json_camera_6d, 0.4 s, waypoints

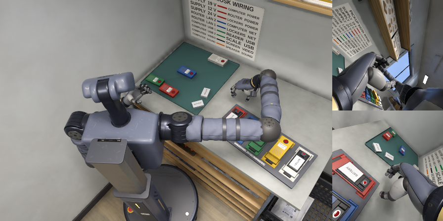R 402 -72 1296, 14 58 80, -80 -41 44, 52, tips 15 13 125, 24 81 126, 6 80 126, -10 40 66, -21 39 60. L -113 -73 1158, 64 21 -74, -44 89 -13, 52, tips 15 -14 124, 21 -80 125, 4 -80 125, -12 -81 122, -27 -83 109. Base. Camera 1154, -15 -58 -80
{"right": {"position": [0.402, -0.072, 1.296], "rotation": [-0.579, 0.705, -0.409, -0.802, -0.406, 0.438], "gripper": 0.052, "thumb": [0.015, 0.013, 0.125], "index": [0.024, 0.081, 0.126], "middle": [0.006, 0.080, 0.126], "ring": [-0.010, 0.040, 0.066], "little": [-0.021, 0.039, 0.060]}, "left": {"position": [-0.113, -0.073, 1.158], "rotation": [-0.627, -0.409, -0.663, -0.438, 0.889, -0.134], "gripper": 0.052, "thumb": [0.015, -0.014, 0.124], "index": [0.021, -0.080, 0.125], "middle": [0.004, -0.080, 0.125], "ring": [-0.012, -0.081, 0.122], "little": [-0.027, -0.083, 0.109]}, "base": [0.000, 0.000, 0.000]}

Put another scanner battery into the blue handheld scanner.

{"right": {"position": [0.314, -0.123, 1.349], "rotation": [-0.492, 0.747, -0.447, -0.859, -0.330, 0.392], "gripper": 0.045, "thumb": [0.015, 0.017, 0.124], "index": [0.024, 0.079, 0.125], "middle": [0.006, 0.079, 0.125], "ring": [-0.010, 0.040, 0.066], "little": [-0.021, 0.039, 0.060]}, "left": {"position": [-0.113, -0.073, 1.158], "rotation": [-0.627, -0.409, -0.662, -0.438, 0.889, -0.134], "gripper": 0.052, "thumb": [0.015, -0.013, 0.124], "index": [0.021, -0.080, 0.125], "middle": [0.004, -0.080, 0.125], "ring": [-0.012, -0.080, 0.122], "little": [-0.028, -0.084, 0.110]}, "base": [0.000, 0.000, 0.000]}
